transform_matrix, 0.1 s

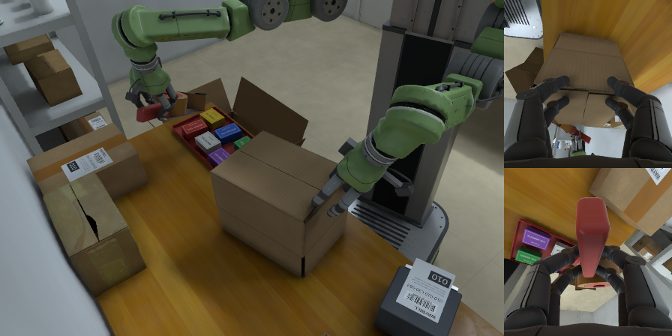R 556 -463 946, -13 -19 -97, 33 -93 14, 15, tips 18 -14 146, 18 17 146, -18 17 146, -18 -15 146. L 566 61 956, 4 -45 -89, 100 8 0, 55, tips 19 36 147, 18 -35 147, -18 -38 147, -18 37 147. Base. Camera 1056 298 1536, -54 -49 -69, -62 78 -7
right matrix: 0.935 0.330 -0.126 0.556 0.304 -0.933 -0.192 -0.463 -0.181 0.142 -0.973 0.946; gripper: 0.015; thumb: 0.018 -0.014 0.146; index: 0.018 0.017 0.146; middle: -0.018 0.017 0.146; ring: -0.018 -0.015 0.146
left matrix: -0.069 0.997 0.036 0.566 0.890 0.078 -0.449 0.061 -0.450 0.001 -0.893 0.956; gripper: 0.055; thumb: 0.019 0.036 0.147; index: 0.018 -0.035 0.147; middle: -0.018 -0.038 0.147; ring: -0.018 0.037 0.147
base: 0.000 0.000 0.000

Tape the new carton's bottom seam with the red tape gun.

right matrix: 0.992 0.121 -0.019 0.556 0.119 -0.989 -0.083 -0.461 -0.029 0.080 -0.996 0.956; gripper: 0.000; thumb: 0.018 0.013 0.131; index: 0.018 -0.024 0.122; middle: -0.018 -0.021 0.122; ring: -0.018 0.025 0.121
left matrix: -0.068 0.997 0.035 0.565 0.898 0.077 -0.433 0.061 -0.434 0.002 -0.901 0.947; thumb: 0.019 0.035 0.147; middle: -0.018 -0.036 0.147; ring: -0.018 0.036 0.147
